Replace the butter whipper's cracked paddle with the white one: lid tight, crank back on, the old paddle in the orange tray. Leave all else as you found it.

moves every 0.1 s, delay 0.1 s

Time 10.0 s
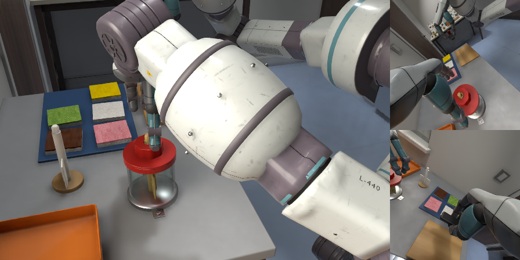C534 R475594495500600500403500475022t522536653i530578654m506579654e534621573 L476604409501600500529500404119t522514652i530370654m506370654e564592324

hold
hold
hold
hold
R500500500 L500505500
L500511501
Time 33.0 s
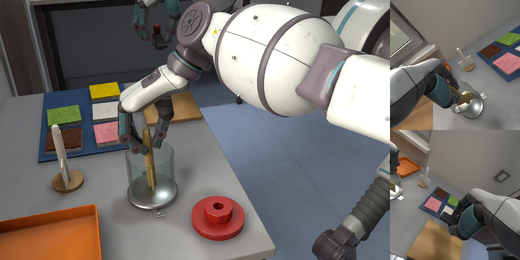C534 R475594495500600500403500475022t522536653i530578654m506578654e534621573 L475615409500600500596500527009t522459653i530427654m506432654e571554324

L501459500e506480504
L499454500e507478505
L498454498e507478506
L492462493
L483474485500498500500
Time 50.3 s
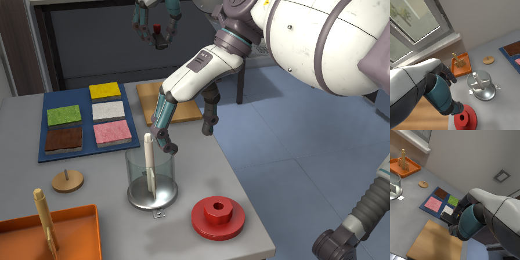C534 R475594495500600500403500475022t522536653i530577654m506578654e534621573 L498604396499600500582501557066t521485654i530398655m505398654e584545314

L527519483499480498500
L517531489499481498500
L509540495499481499500
L503546498500481499500e479518511
L501545500500483499500e479517513
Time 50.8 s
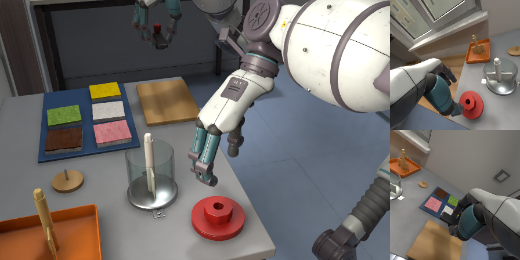C534 R476594495500600500403500475022t522536653i530577654m506578654e534621573 L510615389499600500558500581069t521487654i530397655m505397654e584548312

L500535501499487499500e484503515
L500523501499491499500e490492515
L500509500e497489509
Le500496502
hold
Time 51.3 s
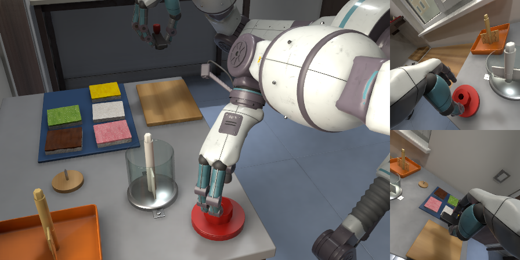C534 R475594495500600500403500475022t522536653i530577654m506578654e534621573 L510631389500600500540500592069t521487654i530397655m505397654e578549318

hold
hold
hold
hold
hold
L500506501500499500500
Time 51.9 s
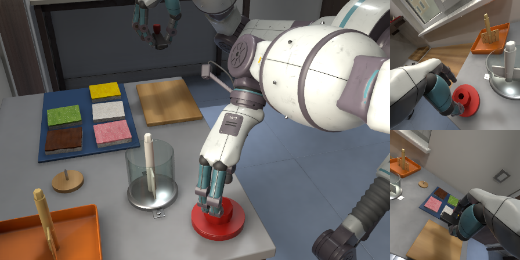C534 R475594495500600500403500475022t522536653i530577654m506578654e534621573 L510630389500600500540500592069t521487654i530397655m505397654e578549318

L500513501
L501522501500499500500
L501527501e493512502
L500525500
L500517500
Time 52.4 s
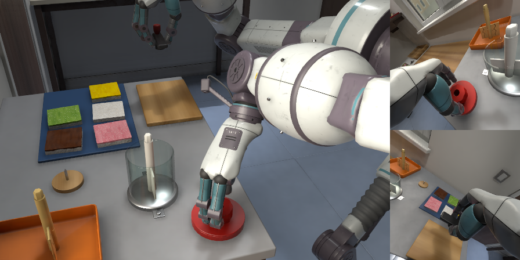C534 R475594495500600500403500475022t522536653i530577654m506578654e534621573 L511640389500600500539500592069t521487654i530397655m505397654e575553319

L500509500
hold
Rt500511498i499493498
Li500499499
Lt500501499
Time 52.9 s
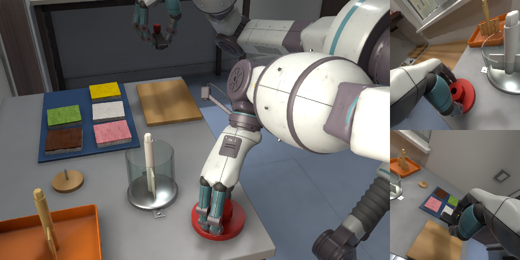C534 R476594495500600500403500475022t522536653i530577654m506578654e534621573 L511643389500600500539500592069t521487654i530397655m505397654e574555319

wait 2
Lt500498500i500503500m501502500
Lt500494500i500506500m500505500
hold
Lt500495500i500505500m500505500
Lt500496500i500505500m500505500
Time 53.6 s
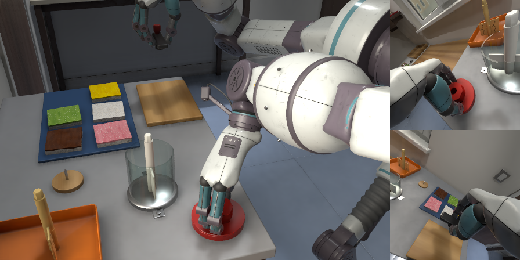C534 R475594495500600500403500475022t522536653i529577654m506578654e534621573 L511643389500600500539500592062t521484653i530401654m505401654e574555319

Lt500496500m500505500
Lt500496500i500504500m500505500
Lt500496500i500504500m500505500
Lt500496500m500505500
Lt500496500i500504500m500505500
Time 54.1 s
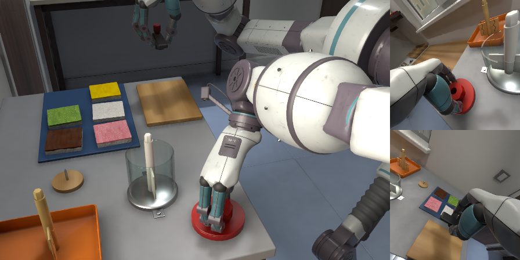C534 R475594495500600500403500475022t522536653i529577654m506578654e534621573 L511643389500600500539500592051t521479653i530407654m506408654e574555319

Lt500496500i500499500m500505500
Lt501500500i500499500m501500500
Lt501490499i500505499m500502499
Lt502480497i500513498m500506498
L500499500500499500500t502473494i500517497m500509497
L500494500500498500500
L500486500500496500500t502473493i499518496m501510497
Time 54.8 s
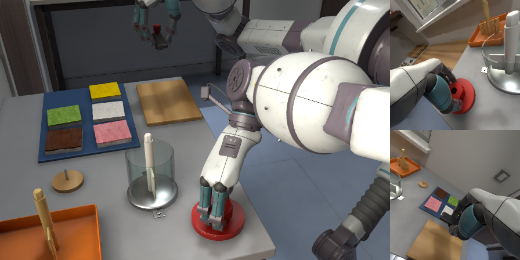C534 R475594495500600500403500475022t522536653i529577654m506578654e534621573 L511643389500600500538500592044t521475653i530409654m505412654e574555319

L500472500500493500500t502474494
L500459500500490500500e504478507
L500449500500487500500e505472510
L500445501500486500500e508460516
L500444501500485499500e511452520
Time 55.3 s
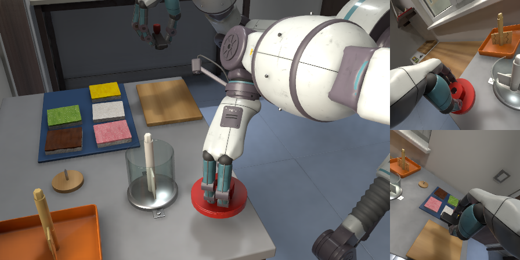C534 R475594495500600500403500475022t522536653i529577654m506578654e534621573 L511624389500600500523500597044t521475653i530409654m506412654e576548321

L499443501500485499500e510457521
L493449504500485500500e502471522
L485459509499484500500
L471473516499483499500
L460485522500483499500
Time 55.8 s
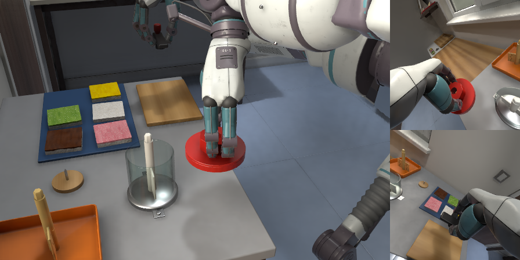C534 R476594494500600500403500475022t522536653i529577654m506578654e534621573 L507599391500600500495500600044t521475653i530409654m506412654e578530331

L453495526500483499500e467506552
L452499527500484500500e469503559
L453500527499485501500e474501563
L457501525499486502500e478502561
L467508519500489501500e482508547
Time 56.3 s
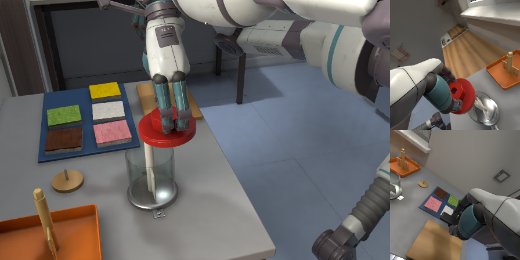C534 R475594495500600500403500475022t522536653i529577654m506578654e534621573 L483597405501600500467500594044t521475653i530409654m506412654e563532358

L478515512500493501500
L489519504
L496516500500499502500
L500509499
hold
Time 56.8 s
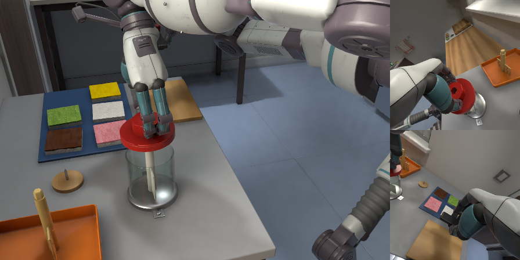C534 R475595494500600500403500475022t522536653i529577654m506578654e534621573 L475604409500600500458500591044t521475653i530409654m506412654e557537372

hold
hold
hold
hold
L500504500e497506498
L500508501e496509497
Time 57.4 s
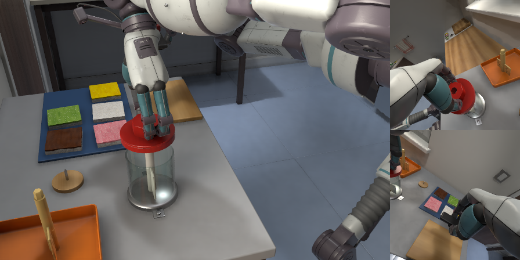C534 R475594495500600500403500475022t522536653i529577654m506578654e534621573 L475605409500600500458500591044t521475653i530409654m506412654e557537371

L500512501e495511496
L500512500e496510495
L500512500
L501511500
hold
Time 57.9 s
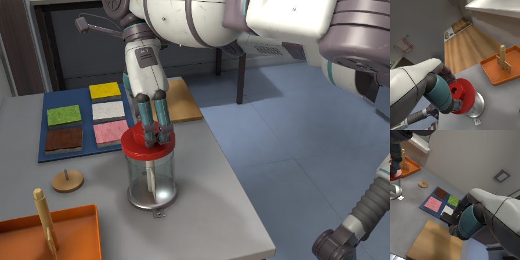C534 R475594495500600500403500475022t522536653i529577654m506578654e534621573 L475610409500600500458500591044t521475653i530409654m506412654e555542369

L500502500
hold
hold
L500505500e497507498
L500511500e496511496
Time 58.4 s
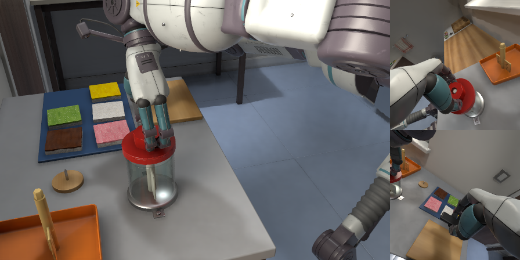C534 R475594495500600500403500475022t522536653i529577654m506578654e534621573 L476612409500600500458500591044t521475653i530409654m506412654e555543369

L500515499e496513494
L500513499e495512496
L500508500e498506498
Le499502500
L500503500
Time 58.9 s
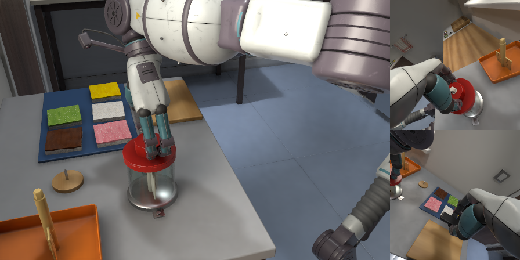C534 R476594495500600500403500475022t522536653i529577654m506578654e534621573 L476617409500600500458500591044t521475653i530409654m506412654e553548367

hold
L500503500500502499500
L500503500500513499500e502505488
L500503500500528500500e504506476
L500503500501543500500e508507463
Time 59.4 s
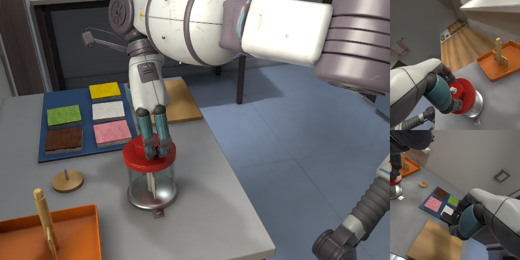C534 R475594495500600500403500475022t522536653i529577654m506578654e534621573 L476617409500600500469500595044t522475653i530409654m506412654e553548366

L499503500500552500500
L499503501500557500500e518505449
L499503501500559500500e520512444
L499503501501559500500
L500503502501558500500e527513444
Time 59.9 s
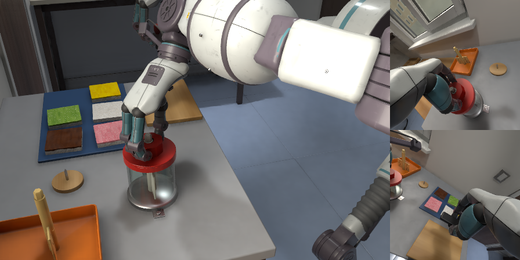C534 R476594495500600500403500475022t522536653i529577654m506578654e534621573 L476617409501600499558500582044t521475653i529409654m505412654e560551344

Rt502512497i500494499m500498500 L500503502501557501500
L500502502501556501500e527521451
L500502502501553500500
L500502502501549500500e518525468
L500502502501545500500
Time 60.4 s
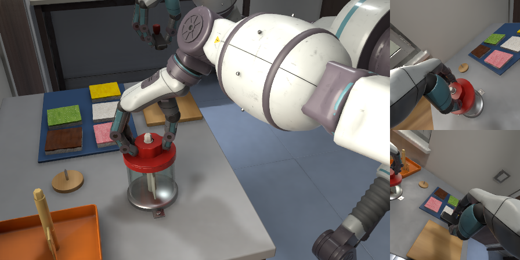C534 R476594494500600500403500475022t522537653i530579655m506579655e534621573 L476617409501600499600499500044t520475653i529409654m505412654e572559319

L500502502501543500500
L500502502501541500500
L500502501501540500500e497528496
L500502502501540500500e493522503
L500502502501540500500
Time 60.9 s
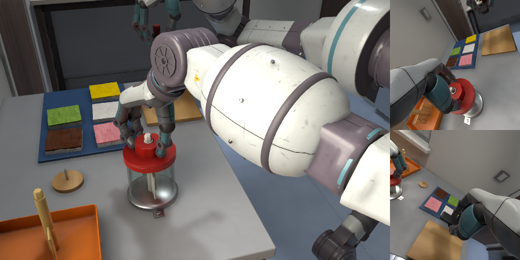C534 R475594495500600500403500475022t522537653i530579655m506579655e534621573 L476617409500600499574500433044t521475653i529409654m505412654e575573312

Rt501510497i500492497m500496498 L500502501501539500500
L500502501501537499500
L500502501500530499500e483516519
L500502502500516500500
hold
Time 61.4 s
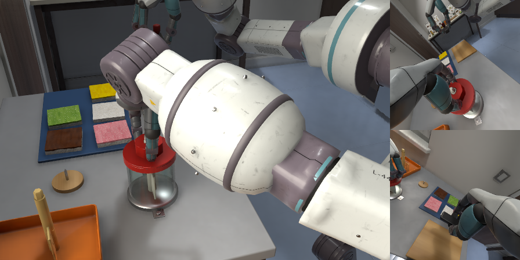C534 R475595495500600500403500475022t522536653i530578654m506578654e534621574 L475617409500600500524500403044t521475653i529410654m506412654e568585319

L500501501501501500500m500508498
hold
hold
L500501501500500500500t501485497i500510498m501505499
Lt500499500i500501500m501500500
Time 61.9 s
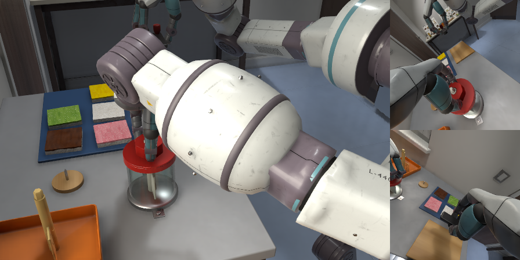C534 R475594495500600500403500475022t522536653i530578654m506578654e534621573 L475617409500600500522500403044t521475653i529410654m505413654e567585320

L500500501t500501500i500499500m500499500
hold
L501499500t500499500i500499500m500499500
Lt500500499i500499500m500498500
L500499500t500503500i500495500m500495500
L500498500500498500500t500507500i500491500m500488500
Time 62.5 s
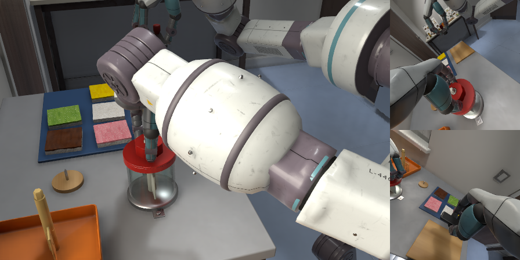C534 R475594495500600500403500475022t522536653i530578654m506578654e534621573 L476617410500600500522500403049t521478653i530408654m505411655e567585320

L500498500500487500500t500510500i500489500m501487500
L501499500500474500500t500510500i500489500m501488500e514484484
L501500500500465500500t500510500i500489500m500490500
L501499500500462501500t500510500i500489500m500490500
L501499501501461501500t500511500i500489500m500489500e517464488
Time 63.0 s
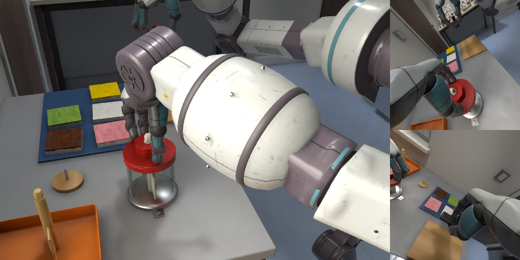C534 R475594495500600500403500475022t522536653i530578654m506578654e534621573 L475617410501600499551499414077t521490653i530392654m506394655e571579315

L501499501501460501500t500511500i500490500m500489500
L500500500501460501500t500511500i500493501m500489500e508465501
L500499501500460501500t501510500i500489500m500489500e498489505
L500499501500458501500t501510499i500492499m500490500e490494513
L500502501500455500500
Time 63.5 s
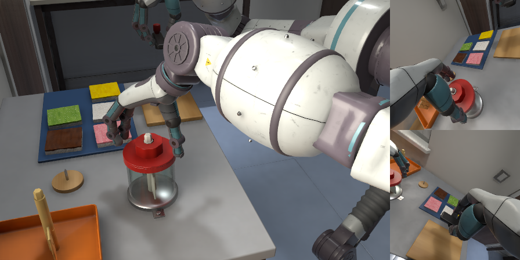C534 R476594495500600500403500475022t522536653i530578654m506578654e534621574 L476617410501600500596500473116t521510653i530373654m506374655e575565314

L499500500499451500500t500503499i500498499
L499499501499448500500e478474539
L500499501498445500500
L499499500498443500500e472481553
L499500500498443500500
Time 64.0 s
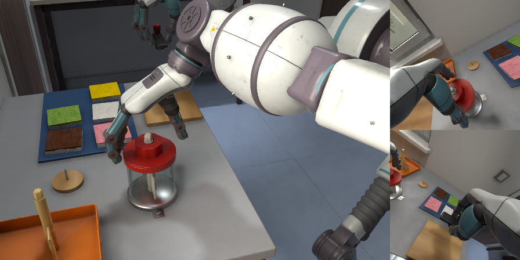C534 R476594495500600500403500475022t522536653i530578654m506578654e534621573 L476617410501600502586499550119t522514652i530375655m506370655e567557328

L499500500498443499500e472499554
L500500500498442499500e475502553
L501500500498442499500e480493555
L501500500498448498500e489480552
L501498500499457498500e493477546
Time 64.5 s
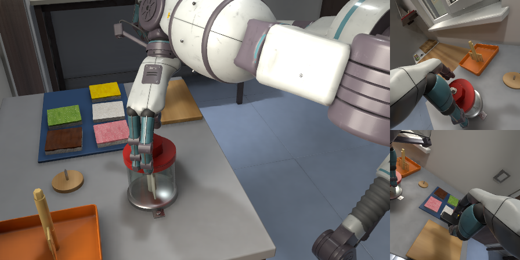C534 R475595495500600500403500475022t522536653i530578654m506578654e534621573 L476617409499600501503499600119t522514652i530375655m506370655e555555353

L500501500499472499500e497484531
L500507500499487500500
L500513499
L500514499
L500511500e497511497
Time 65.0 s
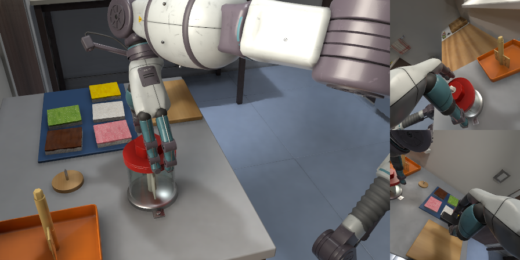C534 R475594495500600500403500475022t522536653i530578654m506578654e534621573 L476619409500600500461500592119t522514652i530375655m506370655e553549366

hold
hold
Li500494498
Li501493498
Rt500511497m500497499 Li500494498
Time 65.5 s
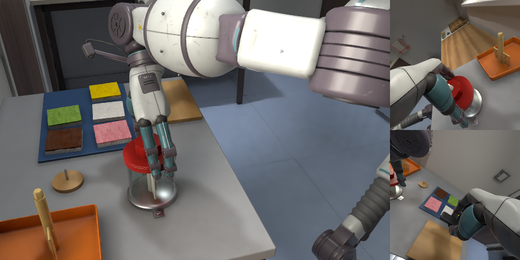C534 R475594495500600500403500475022t522536653i530578654m506578654e534621573 L476622409500600500461500592119t522514652i530374655m506370655e552552365

Li500498499
Lt500493502i500503501m500501500
Lt500490502i500506502m500505500
L500501499t500491501i500508501
L500502499m500504500
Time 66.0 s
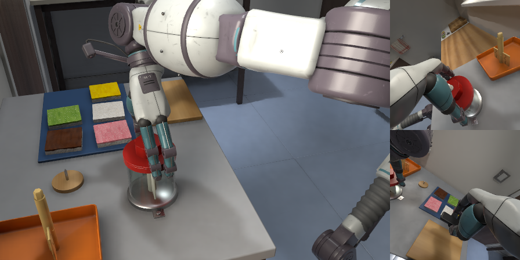C534 R475594495500600500403500475022t521536653i530578654m506578654e534621573 L476622409500600500461500592113t522506654i530373654m506373655e552552365

L500502500t499502500i500504500m500504500
L500501500i500504500m500504500
L500501500i500505500m500504500
L500501500t500501500i500499500m500504500
L500502500i500498500m500504500
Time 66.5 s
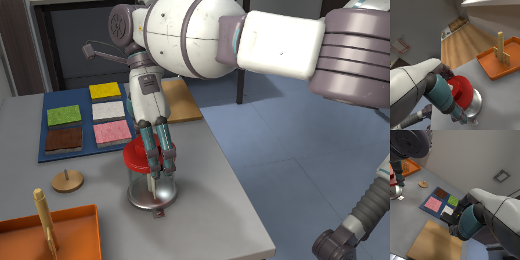C534 R475594495500600500403500475022t521536653i530578654m506578654e534621573 L476623409500600500461500592108t521508653i530381655m506378655e552552365

Lm500504500
L500502500500502500500t500501500m500505500
L500501500500512500500m500499500e501504490
L500500500500525500500t501490502i500507501m500503500e504504480
L500500501500539500500t501478504i500514502m501506500
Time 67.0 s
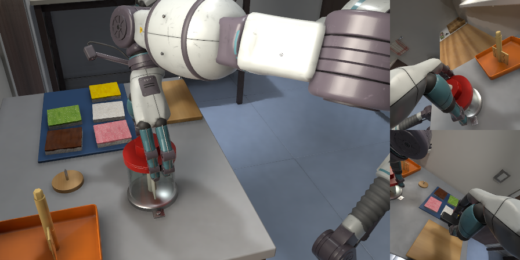C534 R475594495500600500403500475022t521536653i530578654m506578654e534621573 L476623409500600500467500594108t521509653i530379655m505382655e552553363

L500501501500548500500t500471504i500519502m501511500e513500462
L500500501500552501500t500474503
L500500500501552501500m500512499e518513448
L500500500501552501500i499519501e520519446
L500500500501553500500
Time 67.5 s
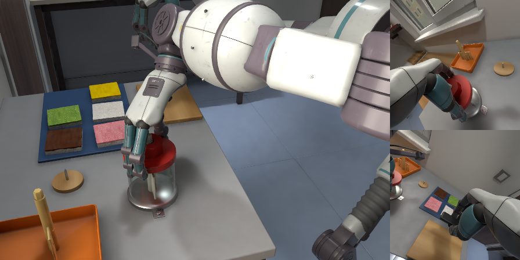C534 R475594495500600500403500475022t521536653i530578654m506578654e534621573 L476624409500600499545500589102t521503655i530381655m505382655e558554344

L500500501501553500500e526512451
L500499501501552501500
L501499501502551501500
L501499501502549500500e522524462
L500499501502546500500
